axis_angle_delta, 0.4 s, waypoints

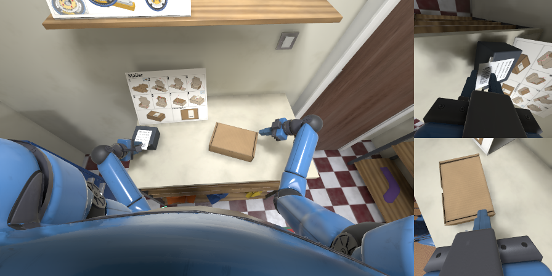R 565 -202 133, 21 61 -76, 97 -23 8, 0. L 420 416 86, 58 -10 -81, 82 5 57, 30. Base. Head 8 60. Camera 104 22 825, 49 6 -87, 14 -99 1

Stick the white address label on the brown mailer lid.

right position: 0.0 0.0 -0.1; rotation: -0.92 -0.27 -0.28 0.7
left position: 0.0 0.0 0.0; rotation: -0.59 -0.32 -0.74 0.2; gripper: 0.2
base: 0.0 0.0 0.0
head: -0.1 0.0
